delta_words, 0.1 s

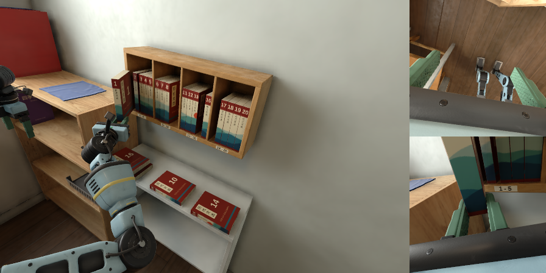R -289 385 702, 0 -1 100, 100 0 0, 26. L -679 463 670, 0 100 0, 93 0 -36, 110. Base. Camera 685, 6 52 85, 99 -12 0

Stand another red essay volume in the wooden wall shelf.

R right 7 up 1 away 7 tipaway 1 close 26 L right 0 B500500500
